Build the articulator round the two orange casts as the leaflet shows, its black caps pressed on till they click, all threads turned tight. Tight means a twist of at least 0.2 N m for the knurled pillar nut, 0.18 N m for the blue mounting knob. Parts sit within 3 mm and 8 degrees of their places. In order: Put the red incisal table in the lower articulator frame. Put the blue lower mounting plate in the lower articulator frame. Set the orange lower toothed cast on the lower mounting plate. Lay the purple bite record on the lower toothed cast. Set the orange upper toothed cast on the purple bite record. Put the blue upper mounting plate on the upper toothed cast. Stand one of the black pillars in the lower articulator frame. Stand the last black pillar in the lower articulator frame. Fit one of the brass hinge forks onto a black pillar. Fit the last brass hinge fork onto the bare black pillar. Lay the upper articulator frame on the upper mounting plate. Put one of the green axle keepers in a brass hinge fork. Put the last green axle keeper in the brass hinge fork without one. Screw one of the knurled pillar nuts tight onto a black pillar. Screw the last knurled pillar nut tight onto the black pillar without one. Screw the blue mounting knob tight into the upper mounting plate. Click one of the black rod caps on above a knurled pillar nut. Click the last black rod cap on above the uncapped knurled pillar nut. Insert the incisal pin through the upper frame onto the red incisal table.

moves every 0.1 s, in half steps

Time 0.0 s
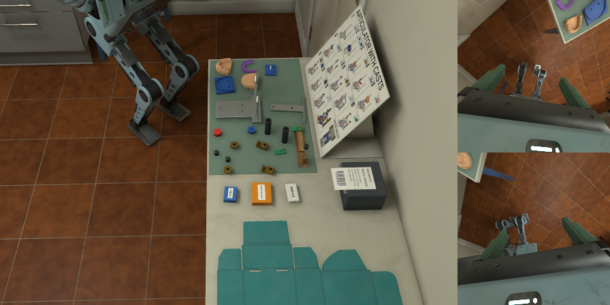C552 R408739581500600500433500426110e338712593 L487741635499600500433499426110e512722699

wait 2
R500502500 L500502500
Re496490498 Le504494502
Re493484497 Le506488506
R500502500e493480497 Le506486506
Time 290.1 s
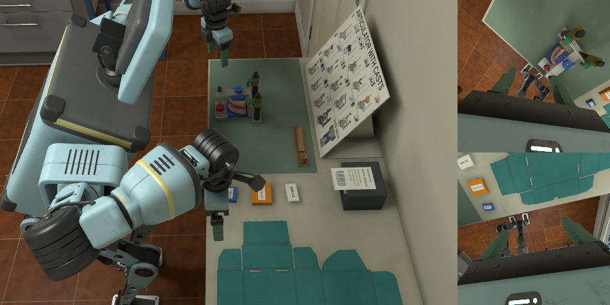C552 R491739391500600500504500400110e430686344 L486764550500600500554500416070e439723610

hold
hold
hold
hold
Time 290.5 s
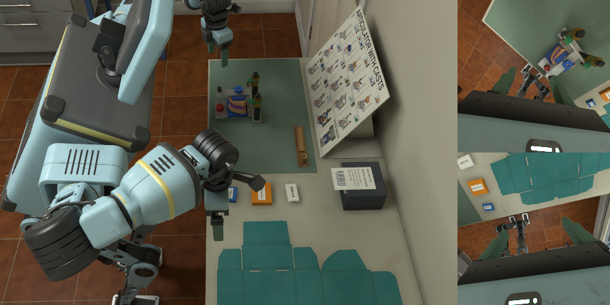C552 R491739391500600500504500400110e430686344 L486764550500600500554500416070e439723610

done
